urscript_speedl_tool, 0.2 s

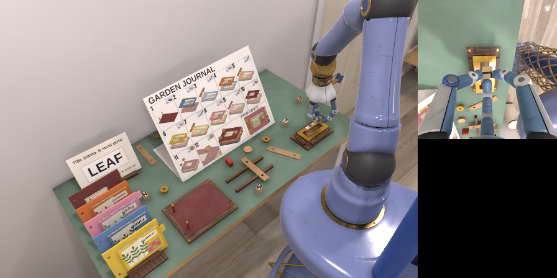R 315 833 871, 8 99 -6, 13 -7 -99, 11, tips 0 -18 147, 16 9 146, -5 2 142. Base. Camera 908, -6 72 69, 100 8 0

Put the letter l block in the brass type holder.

speedl(in_tool([-0.016, -0.013, 0.009, -0.20, 0.21, 0.31]), a=5)
rq_move(255)
set_thumb([0.000, 0.000, 0.000])
set_index([0.000, 0.000, 0.000])
set_middle([0.000, 0.000, 0.000])
set_base([0.000, 0.000, 0.00])
